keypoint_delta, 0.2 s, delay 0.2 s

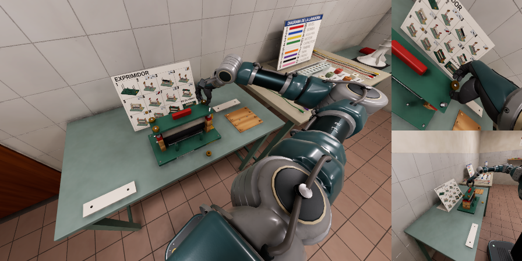R 37 411 508, 0 100 1, -61 -1 79, 32, tips 15 23 124, 24 71 126, 7 71 125, -10 40 66, -22 39 59. Base. Head -43 52. Camera 605, 0 79 62, 100 0 0

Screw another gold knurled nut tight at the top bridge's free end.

R501500500492501509506501492t500505500i500493500m500494500r500500500l500500500 B500500500
